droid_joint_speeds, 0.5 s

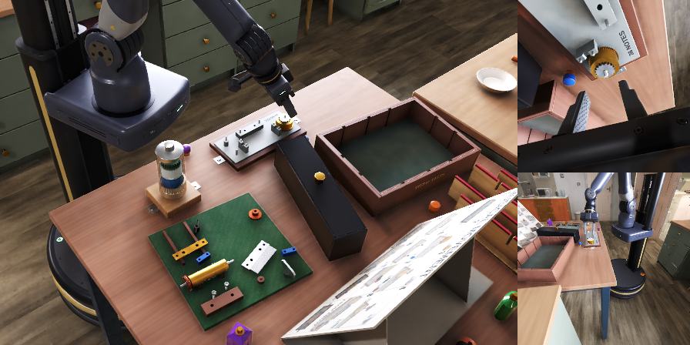R joints -9 26 108 39 32 -77, 471 140 927, 28 38 -88, -82 57 -2, 43. Torso joints 482. Base. Camera 885 -810 1745, -31 62 -72, 87 50 5

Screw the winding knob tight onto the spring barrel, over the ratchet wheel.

[0.36, -0.11, -0.21, -0.28, 0.13, -0.19, 0.49, 0.000, 0.000, 0.000, 0.000]
